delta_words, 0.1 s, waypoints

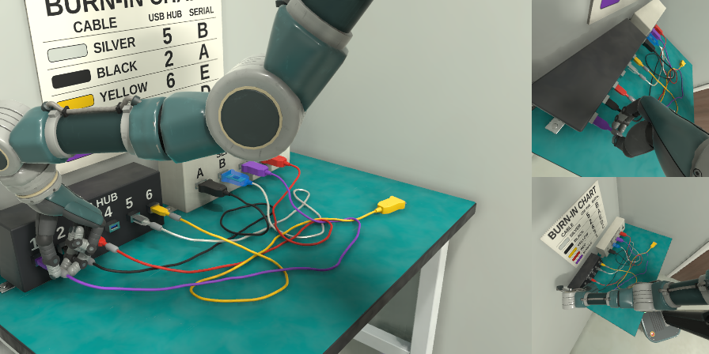R -294 429 665, -15 97 -20, 61 25 75, 7, tips 13 34 124, 25 56 125, 8 56 125, -10 43 56, -22 42 51. Base. Camera 486, 0 40 92, 100 0 0

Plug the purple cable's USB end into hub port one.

R left 2 up 1 tipaway 1 tipleft 1 close 7t501499500i500500500m500500500r500500500l501499500 B500500500
